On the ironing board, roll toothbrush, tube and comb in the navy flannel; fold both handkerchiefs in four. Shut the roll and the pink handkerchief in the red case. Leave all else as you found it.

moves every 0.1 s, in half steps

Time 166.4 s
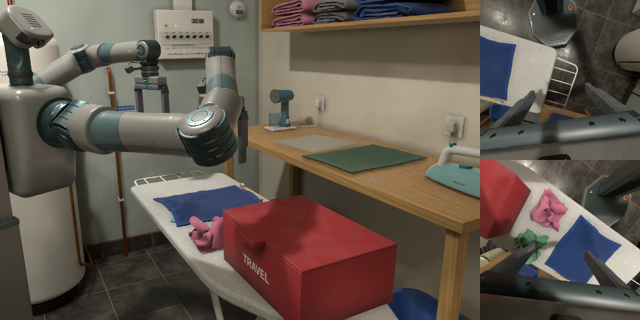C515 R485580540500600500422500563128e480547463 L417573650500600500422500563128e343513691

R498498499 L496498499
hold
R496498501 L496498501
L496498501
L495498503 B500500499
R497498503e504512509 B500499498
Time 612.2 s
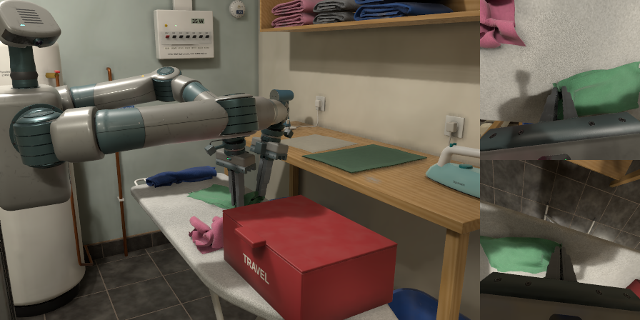C515 R513618573481598490557503418002e493542501 L495623564504599509432496573011e436532618

R484480500499500494500 L480464503499508494500
R484478500499500494500 L478466503499508494500
R485480499 L478470501499506494500
R485482499499500496500 L478474501499506496500
R488486501 L480480501
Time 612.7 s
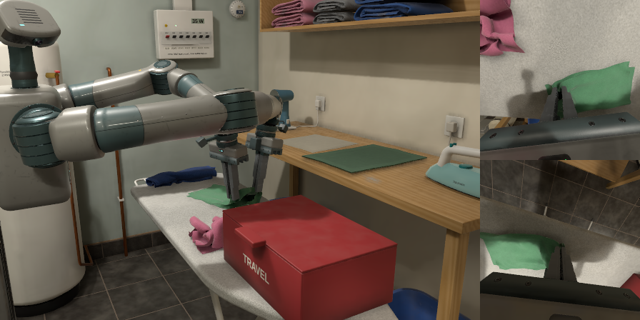C515 R511615573484598490558501418002e493539500 L492618565509599508435499576011e434527623

R490490500 L484486500500504498500
R494492499
hold
hold
hold
hold
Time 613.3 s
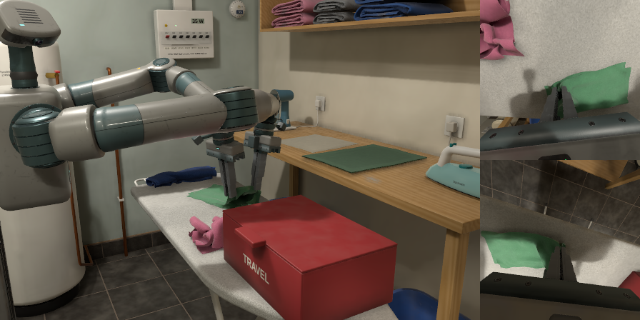C515 R510613573485598490558500418002e493538499 L490615565510599508436500577011e433525624

hold
R498500500 L500500502
R500502502 L504502501500498502500
R502504501 L509506502499496502500
R506508501500500502500 L515512501499494504500
R510512500 L518518500499492506500
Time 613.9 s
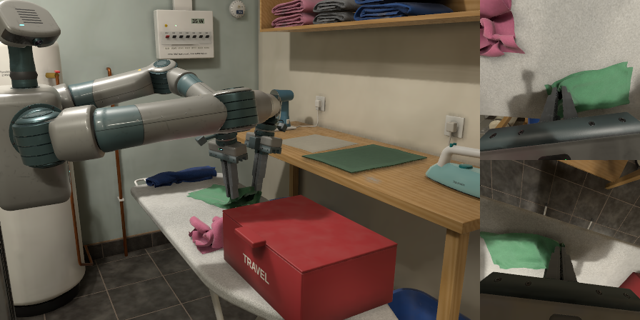C515 R510614573485598490558500418002e493539500 L492616565508599508435500576011e434527623

R513518501499500504500 L520522497501490506500
R513520501499500506500 L516524496501492506500
R511522502 L512524497503494503500
R508518500501500504500 L506522499503496503500
R504514501 L504516499502498501512
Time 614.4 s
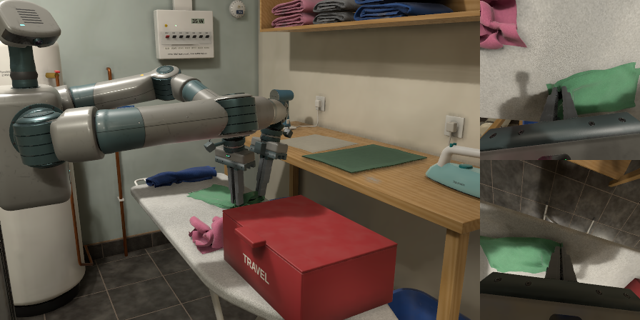C515 R513619573481598490557502418002e493542502 L495622564504600509431496573014e436532618

R502508500500500502500 L501508498
L503502495500500500517
L502500493
L504500493500500500517
L502500493
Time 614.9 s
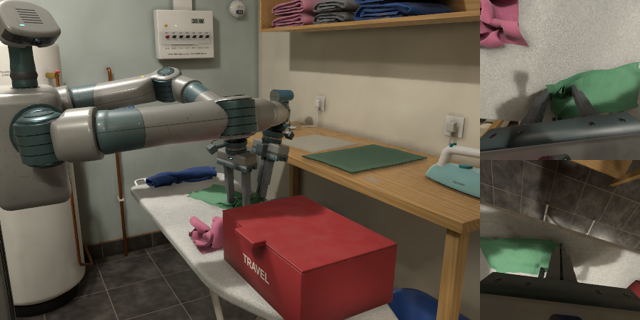C515 R514620573480598490557503418002e493543502 L496623563503599510431495572058e437533616

L501502496
L500504498
L498506500
hold
L498502500
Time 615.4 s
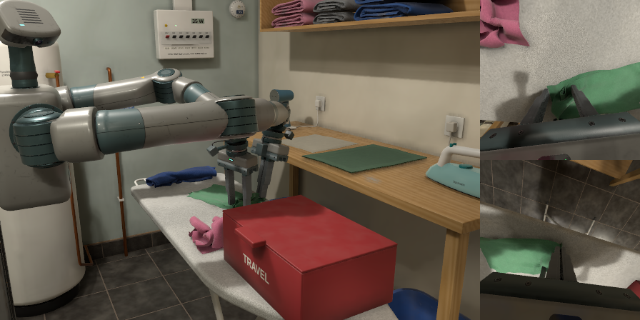C515 R514620573480598490557503418002e493543502 L497624563503599510431495572058e437534615

hold
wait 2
L496500501
L496502501
L496504501
L499504502
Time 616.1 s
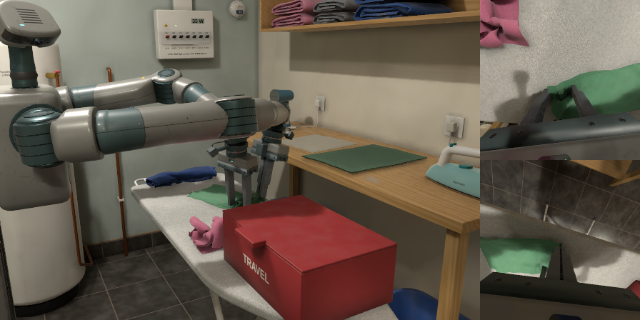C515 R514620573480598490557503418002e493543502 L497625563503599510431495572058e438534615

L499506502
L499506502
hold
hold
hold
L497504503500500500492
